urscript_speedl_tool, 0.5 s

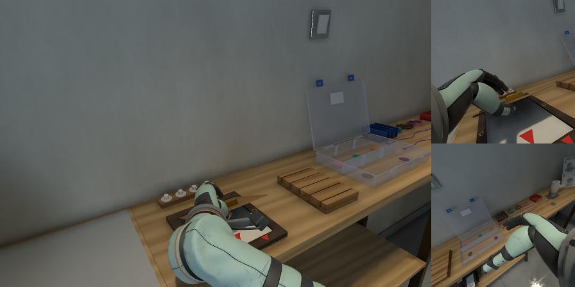R 757 66 601, -81 58 13, 30 22 93, 81, tips 13 -10 103, 18 89 104, 3 90 105. L 0 318 463, 35 67 66, 45 50 -74, 31, tips 13 -17 105, 18 -61 105, 4 -61 105. Base. Camera 413, -2 37 93, 100 5 0

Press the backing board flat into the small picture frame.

speedl(in_tool([0.000, 0.000, 0.000, 0.00, 0.00, 0.00]), a=5) # right
rq_move(0) # right
set_thumb([0.000, 0.000, 0.000]) # right
set_index([0.000, 0.000, 0.000]) # right
set_middle([0.000, 0.000, 0.000]) # right
speedl(in_tool([-0.038, 0.053, 0.045, 0.00, 0.00, 0.00]), a=5) # left
rq_move(70) # left
set_thumb([0.000, 0.025, -0.002]) # left
set_index([0.000, -0.014, 0.000]) # left
set_middle([0.000, -0.014, 0.000]) # left
set_base([0.000, 0.000, 0.000])
